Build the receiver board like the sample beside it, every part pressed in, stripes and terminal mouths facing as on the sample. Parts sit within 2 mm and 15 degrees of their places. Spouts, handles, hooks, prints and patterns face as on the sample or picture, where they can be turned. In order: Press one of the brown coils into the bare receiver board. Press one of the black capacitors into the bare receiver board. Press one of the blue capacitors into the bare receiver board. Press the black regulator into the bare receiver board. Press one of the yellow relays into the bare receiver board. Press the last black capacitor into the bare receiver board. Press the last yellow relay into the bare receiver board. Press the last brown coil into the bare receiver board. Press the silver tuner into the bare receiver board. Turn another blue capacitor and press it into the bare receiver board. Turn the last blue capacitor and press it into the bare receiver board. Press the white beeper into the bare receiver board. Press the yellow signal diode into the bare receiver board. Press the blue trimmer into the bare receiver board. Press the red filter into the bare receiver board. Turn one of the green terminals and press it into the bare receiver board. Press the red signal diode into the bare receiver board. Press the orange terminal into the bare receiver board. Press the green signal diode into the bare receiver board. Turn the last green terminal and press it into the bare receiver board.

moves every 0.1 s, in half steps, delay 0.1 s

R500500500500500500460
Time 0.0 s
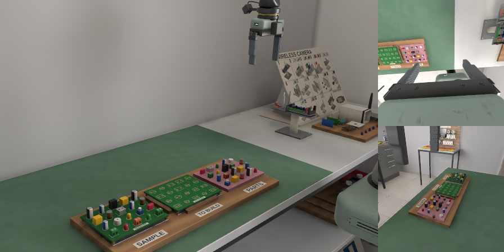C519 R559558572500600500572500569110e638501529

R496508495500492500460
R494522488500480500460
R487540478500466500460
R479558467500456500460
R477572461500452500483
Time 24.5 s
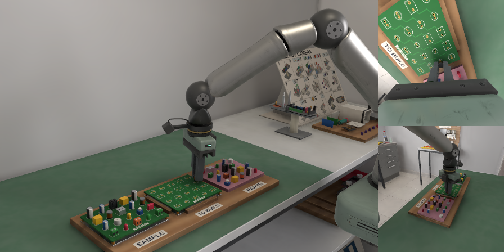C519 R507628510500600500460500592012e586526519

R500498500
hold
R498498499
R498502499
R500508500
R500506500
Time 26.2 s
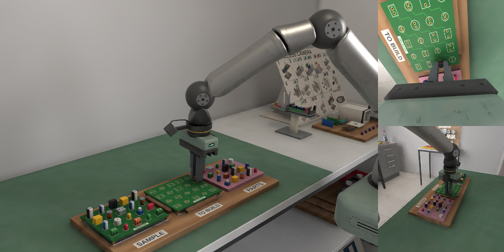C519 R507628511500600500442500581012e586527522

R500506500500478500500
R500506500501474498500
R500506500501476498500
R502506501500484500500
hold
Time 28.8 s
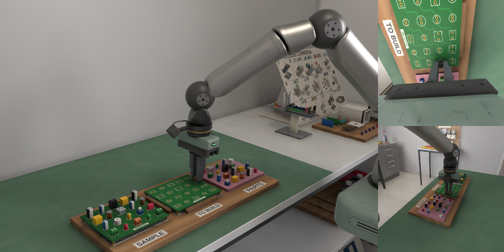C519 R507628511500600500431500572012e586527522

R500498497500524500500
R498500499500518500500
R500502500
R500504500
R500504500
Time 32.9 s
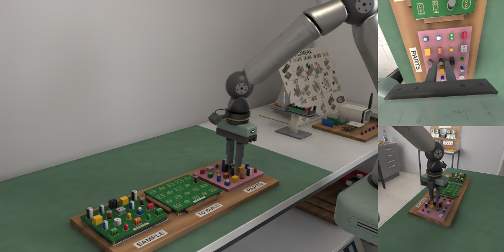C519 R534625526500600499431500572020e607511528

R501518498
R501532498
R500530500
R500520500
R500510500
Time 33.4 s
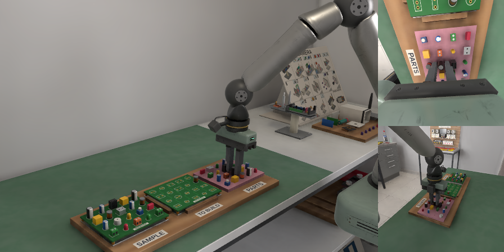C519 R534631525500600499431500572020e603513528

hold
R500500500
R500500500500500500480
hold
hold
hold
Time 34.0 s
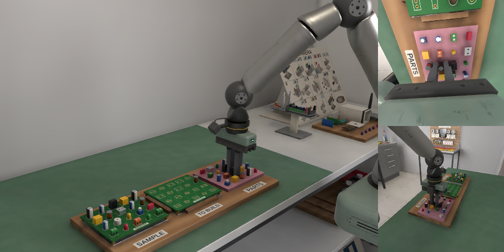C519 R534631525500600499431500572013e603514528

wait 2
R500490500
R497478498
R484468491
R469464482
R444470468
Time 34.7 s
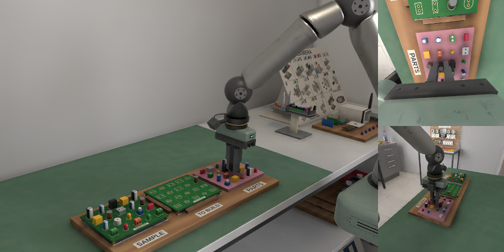C519 R532626524499600499431500572013e604513528

R423484456
R415496450501500498500
R414498449
R414500449
R414502451e441556469
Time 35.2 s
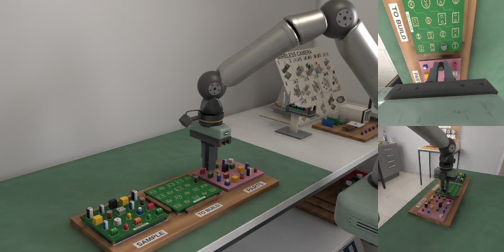C519 R510622512501600500431501572013e588525523

R414502451
R415500450
R414504451
R416506453
R431512462
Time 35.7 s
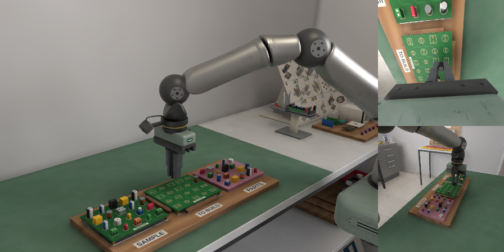C519 R487623498501600500431501572013e571546514

R453518473
R477518488
R492516497
R500508500
R500504500
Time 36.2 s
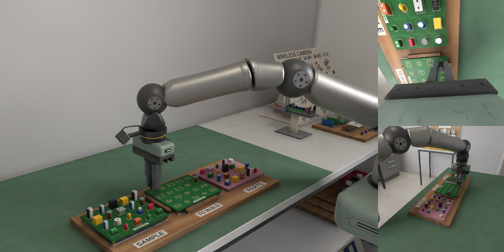C519 R478627494500600500431500572013e566557511

hold
hold
R500502500
R499504502
R499508502
R500510500
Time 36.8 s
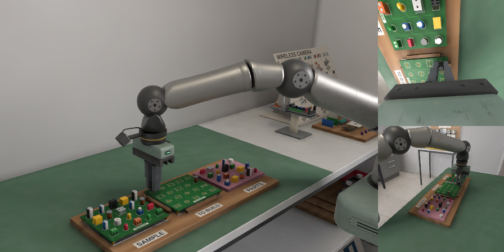C519 R478629494500600500431500572013e566557511

R500512500
R500512500
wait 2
R500516500
R500522500
hold
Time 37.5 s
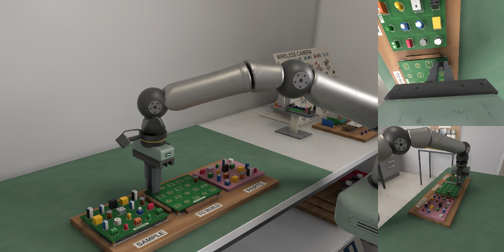C519 R478630494500600500431500572013e566557511

hold
R502514501
R500506500501500498510
R500504500501500498507
R500498500
hold
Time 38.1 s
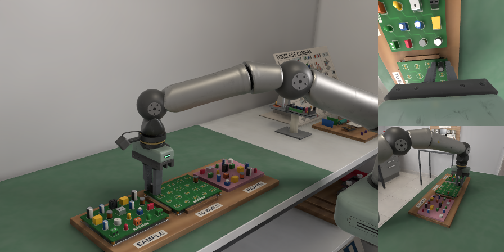C519 R478630494500600500431500572020e566558511

hold
hold
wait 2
R503486502
R510476510
R530478530
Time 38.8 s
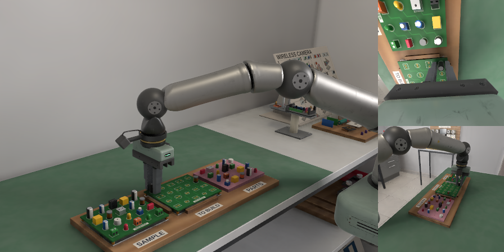C519 R478629494500600500431500572020e566557511

R552488551
R564492562
R567496564
R567500564
R567500564
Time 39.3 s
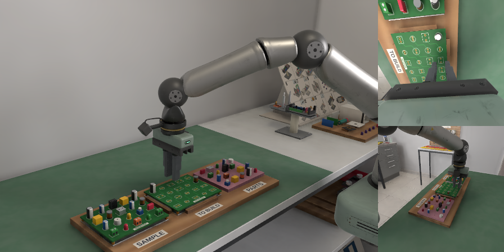C519 R494625509500600500431500572020e579534522

R567500564
R568500565
R567500567
R566500566
R567500564
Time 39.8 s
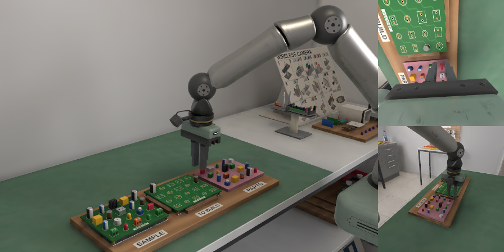C519 R512626527500600500431500572020e593521530

R565500563
R556500556
R545500543
R527500527
R514500515
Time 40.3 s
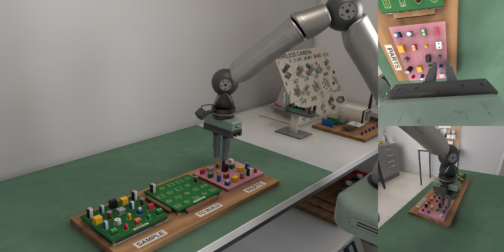C519 R528626541500600500431500572020e602515535

hold
R502500501
hold
hold
R500514500
R501526498
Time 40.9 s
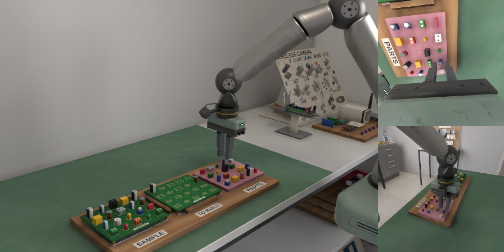C519 R529626543500600500431500572020e602515535

R501526498
R500518500
hold
R500504500
R501500498500500500480
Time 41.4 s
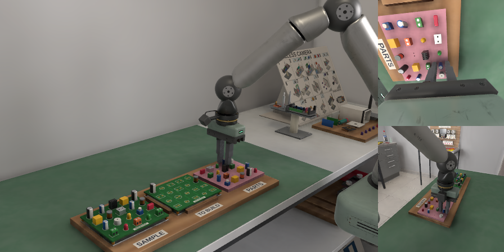C519 R529631543500600500431500572020e600517536

hold
R500500500
hold
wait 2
R500490500
R497480498
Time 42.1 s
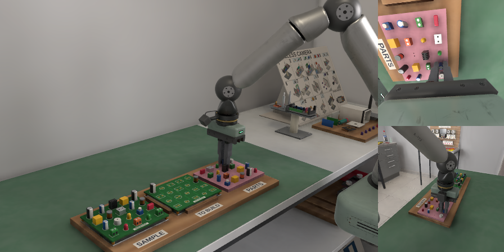C519 R529630542500600500431500572010e600517536

R485470487
R471466471
R454474454
R438486442
R433496436e454530471
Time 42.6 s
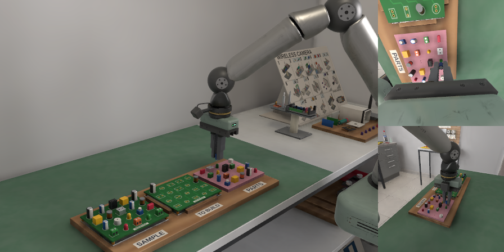C519 R519623533501600500431500572010e596519532

R434498434e454534468
R433500433e453538470
R432502435
R432500435
R432500435
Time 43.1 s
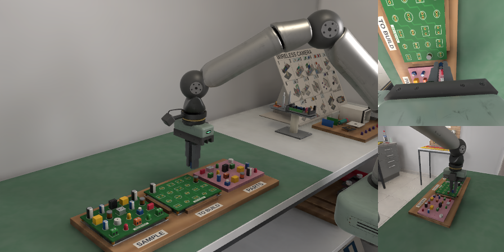C519 R502623517501600500431500572010e586527525

R433502436
R435504437
R448510446
R461514461
R479514482
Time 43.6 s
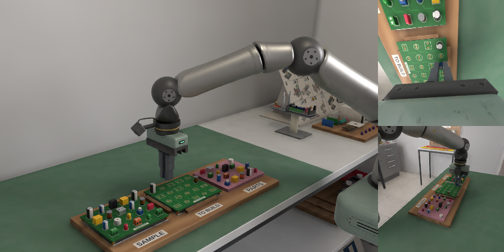C519 R485625500501600500431500572010e571546515

R492514494
R500510500
R502508501
hold
hold
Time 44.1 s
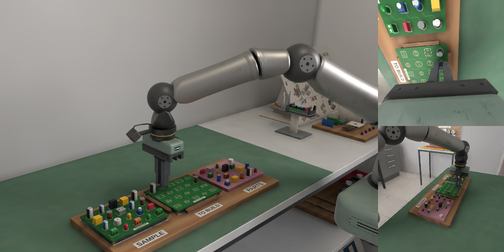C519 R484627499500600500431500572010e570548515

hold
R498502499
R498504499
R500508500
R500510500
R500512500
R500510500
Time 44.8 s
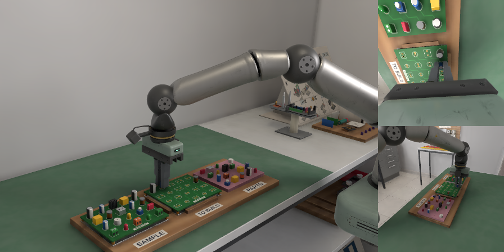C519 R484629499500600500431500572010e570548515

R500508500
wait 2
R500514500
R500520500
hold
R500520500
hold
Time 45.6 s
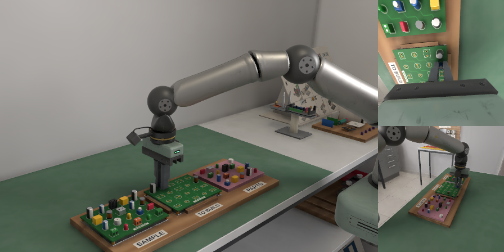C519 R484630499500600500431500572010e570549515

hold
R500510500
R500504500500500500510
R500502500500500500508
R500500500
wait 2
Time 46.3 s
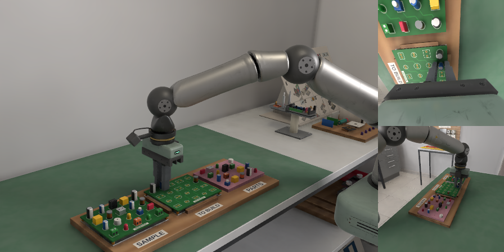C519 R484630499500600500431500572018e570548515

hold
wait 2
R502484501
R506470505
R529468521
R553476539
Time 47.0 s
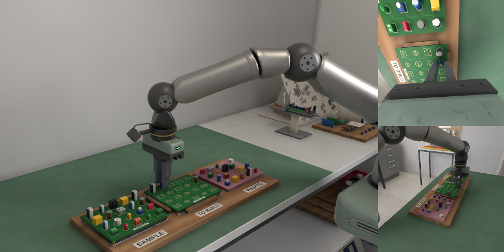C519 R485626500500600500431500572018e573543516

R567484547
R570496549
R569500551
R571500552
R571500552
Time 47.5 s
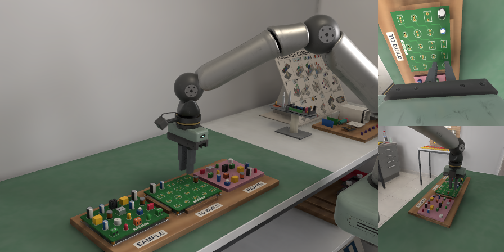C519 R503623513500600500431500572018e587526524

R571500552
R569500551
R569502548
R561504542
R548506536
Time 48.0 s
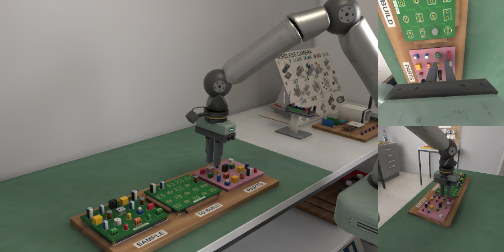C519 R521623526500600500431500572018e598517529

R529508524
R514508511
hold
R500502500
hold
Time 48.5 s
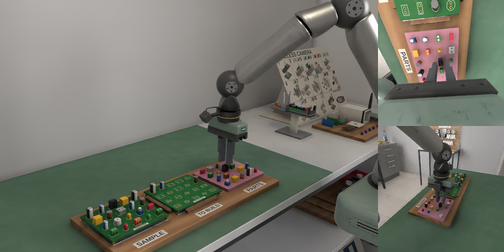C519 R528625531500600500431500572018e603514531

hold
R500514500
R502528501
R502530501
R500520500
R498510499
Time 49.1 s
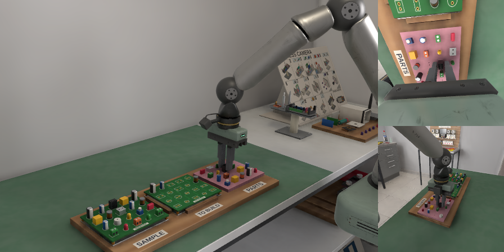C519 R529630531500600500431500572018e600516531

hold
R500500500
R500500500500500500482
hold
hold
hold
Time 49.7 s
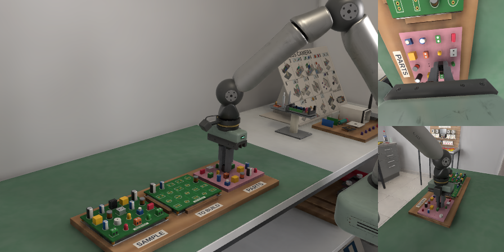C519 R528631531500600500431500572012e600516531

hold
hold
R500490500
R498480499
R487468490
R470464480e496500485
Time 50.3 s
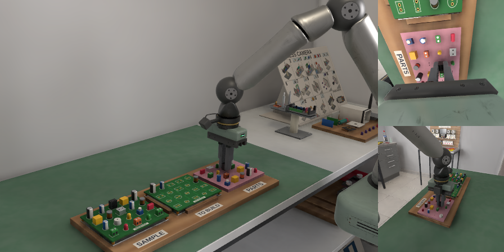C519 R528628531500600500431500572012e601515531

R451474466
R438488456
R431498452
R431500452
R431500452
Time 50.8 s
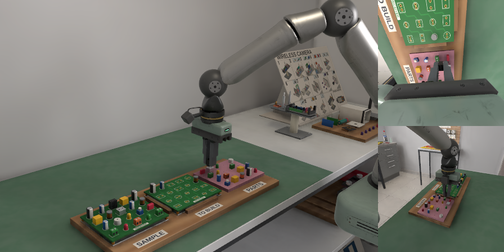C519 R513623520500600500431500572012e590523526

R431500452
R431502452
R432504455
R441508462
R457514471
